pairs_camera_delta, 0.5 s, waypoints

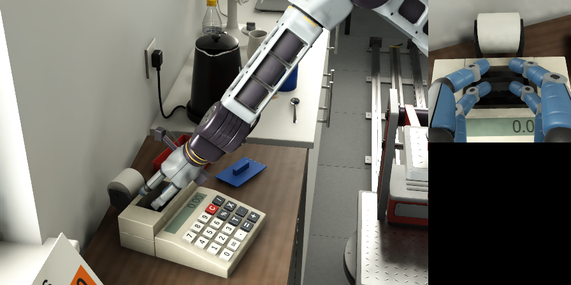R -122 103 1502, -56 52 64, 43 -47 77, 25, tips 18 -21 147, 18 20 147, -18 21 147, -18 -21 147. Camera 943, -2 -86 -51

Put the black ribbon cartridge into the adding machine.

position x=+0 y=+2 z=+1 grip=+12 thumb thumb_x=+0 thumb_y=-7 thumb_z=+0 index index_x=+0 index_y=+7 index_z=+0 middle middle_x=+0 middle_y=+1 middle_z=-2 ring ring_x=+0 ring_y=-3 ring_z=-1
